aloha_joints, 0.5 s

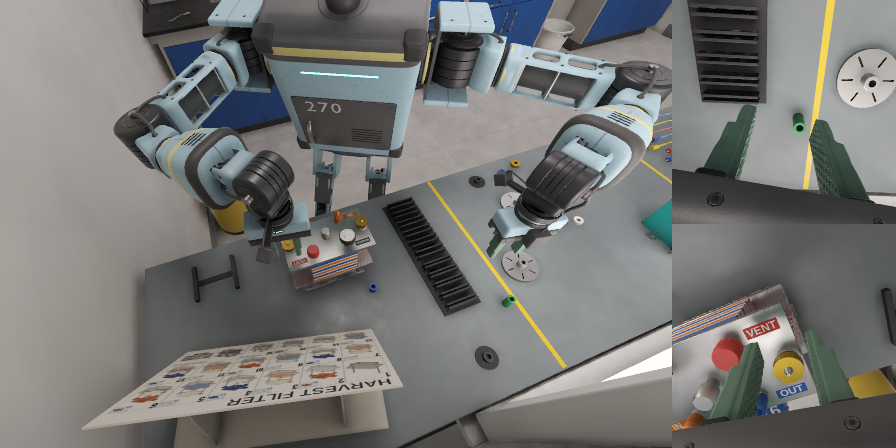R joints 107 19 -80 93 86 -99 51, 493 -54 182, 0 0 -100, 36 -93 0, 35. L joints 113 77 -91 118 90 -90 -119, 406 390 162, 0 0 -100, -34 94 0, 44. Torso joints 450. Base. Camera 783 121 726, -56 -13 -82, -18 98 -4
[1.972, 1.343, -1.589, 2.062, 1.575, -1.575, -2.073, 0.40, 1.863, 0.339, -1.392, 1.615, 1.497, -1.727, 0.893, 0.32, 0.450, 0.000, 0.000, 0.000]

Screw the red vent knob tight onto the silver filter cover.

[1.970, 1.342, -1.591, 2.061, 1.573, -1.572, -2.074, 0.40, 1.836, 0.516, -1.409, 1.543, 1.473, -1.675, 0.644, 0.32, 0.450, 0.000, 0.000, 0.000]
